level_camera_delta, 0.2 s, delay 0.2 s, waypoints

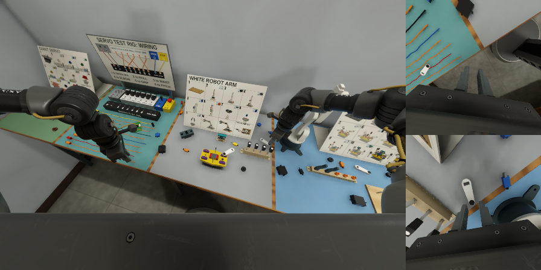R 385 632 403, 0 100 0, 70 0 72, 26. L -325 530 256, 0 100 0, 46 0 -89, 19. Base. Head 0 55. Camera 1477, 0 82 57, 100 0 0

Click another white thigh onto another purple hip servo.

R500510500500499500500 L500499500500499500500 B500500500
